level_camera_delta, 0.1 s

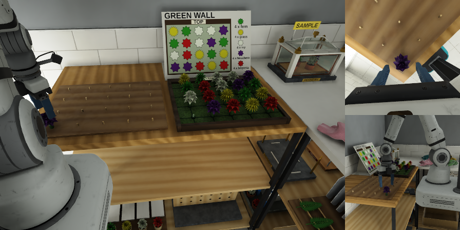R -399 414 541, 0 100 1, 79 0 -61, 68. Base. Camera 499, 1 62 78, 100 -2 0

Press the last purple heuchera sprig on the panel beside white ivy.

R500527501500500500500
